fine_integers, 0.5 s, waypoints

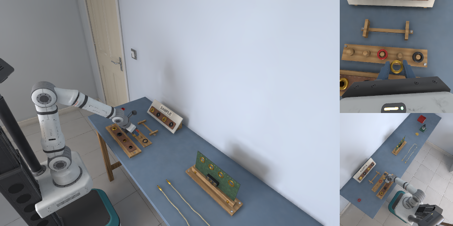R 513 -57 59, 48 8 -88, 17 -99 0, 36. Base. Camera 80 -942 883, 53 64 -56, 78 -63 2
51274,-5677,5906,-29943,-2526,-7692,3596,0,0,0

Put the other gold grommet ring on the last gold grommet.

44037,-4379,4592,-29912,-2655,-7684,16,13,0,0
